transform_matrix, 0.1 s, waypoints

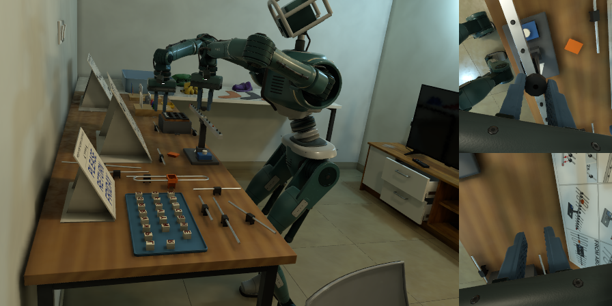R 539 -159 154, 0 -1 -100, 100 -1 0, 23. L 402 29 209, 0 -1 -100, 86 -50 1, 26. Base. Camera 798 1496 509, -32 -90 -30, -95 30 11
right matrix: 0.014 1.000 0.003 0.539 1.000 -0.014 -0.010 -0.159 -0.010 0.003 -1.000 0.154; gripper: 0.023
left matrix: 0.503 0.864 0.003 0.402 0.864 -0.503 -0.015 0.029 -0.011 0.010 -1.000 0.209; gripper: 0.026
base: 0.000 0.000 0.000

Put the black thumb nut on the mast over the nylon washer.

right matrix: 0.014 1.000 0.014 0.538 1.000 -0.014 -0.002 -0.159 -0.002 0.014 -1.000 0.154
left matrix: 0.507 0.862 0.001 0.397 0.862 -0.507 -0.017 0.020 -0.014 0.010 -1.000 0.203; gripper: 0.000
